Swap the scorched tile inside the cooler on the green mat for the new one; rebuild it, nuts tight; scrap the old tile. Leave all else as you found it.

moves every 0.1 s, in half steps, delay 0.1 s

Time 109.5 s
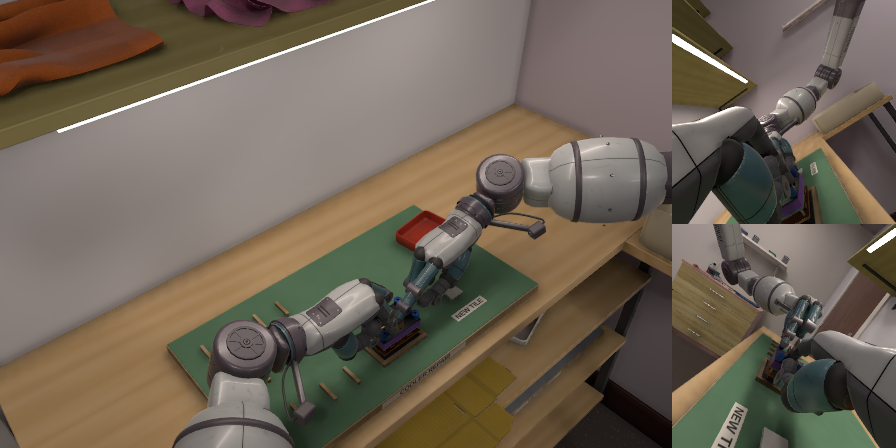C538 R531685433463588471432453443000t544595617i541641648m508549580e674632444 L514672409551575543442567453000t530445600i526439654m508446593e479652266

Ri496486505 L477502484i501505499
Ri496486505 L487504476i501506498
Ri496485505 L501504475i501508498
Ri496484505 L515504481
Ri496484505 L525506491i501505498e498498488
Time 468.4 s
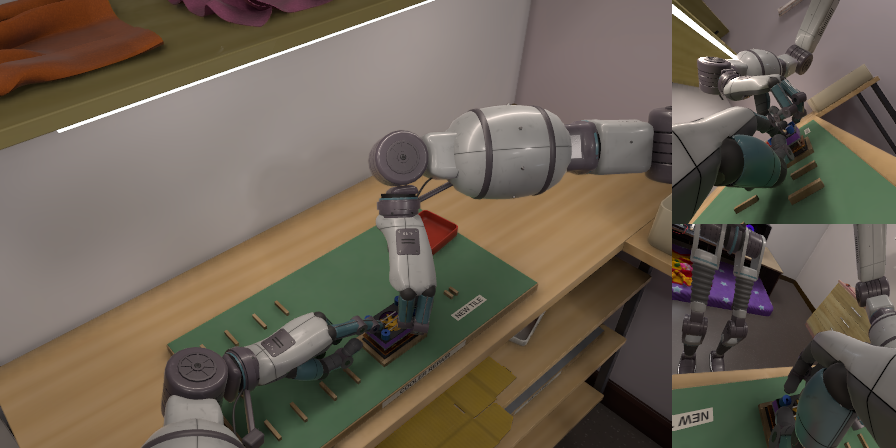C538 R526677418500600501500501400010t524537633i526580635m509554593e631621452 L496687405547579539439561449000t544404617i540364649m507450580e475648266

hold
R498502502
Ri500499500
Rt500504500i501495500
Li498522507
Ri501495500
Rt500502500i500495500
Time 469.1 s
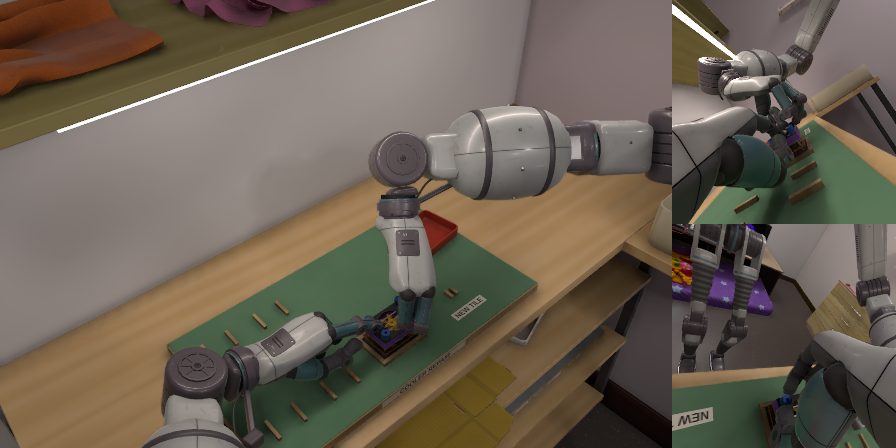C538 R526677418500600501500501400006t524539633i527576635m509554593e631622452 L496687405547579539439561449000t544404617i540364649m507450580e475648266

Rt500502500i500495500
Rt500503500i500498500
Rt500503500i500501500 Li498522505
Rt500499500i500499499
Rt500505497i501492496m500500498
Rt501512494i503486493m500499496
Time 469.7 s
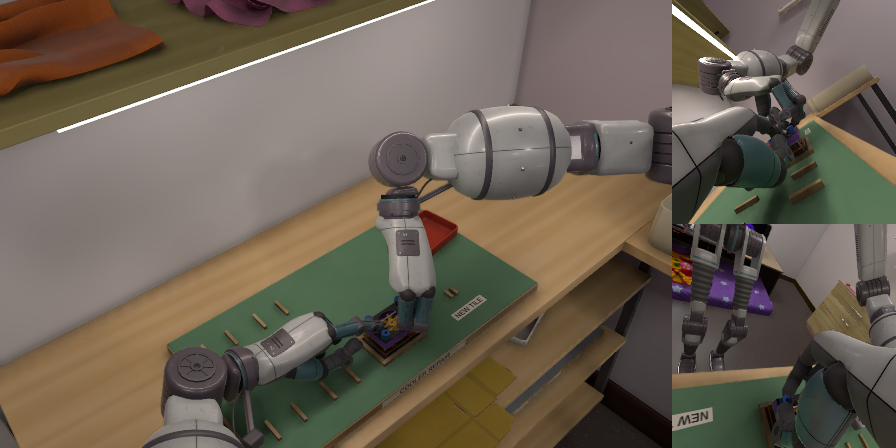C538 R526677418500600501500501400001t524542633i527573636m509554593e631622452 L496687405547579539439561449000t544404617i540364650m507450580e475648266

Rt502517491i504482490
Rt502516492m500500496
Rm500500496
Ri504482490m500500496
Rm500500496 Li499521505
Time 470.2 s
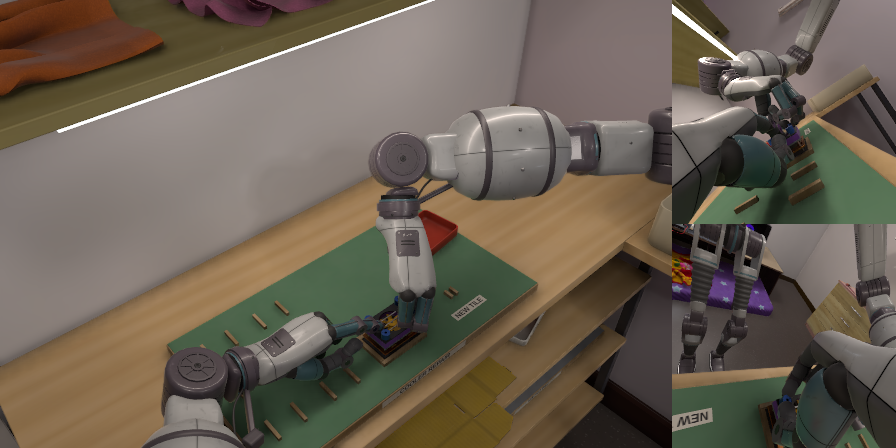C538 R526677418500600501500501400000t524544632i527571635m509554587e631622452 L496687405547579539439561449000t544404617i540364650m507450580e475648266

Rm500500496
hold
R499502504500510500500m500500496
R499502506500530500500e531498504
R499502506500548500500
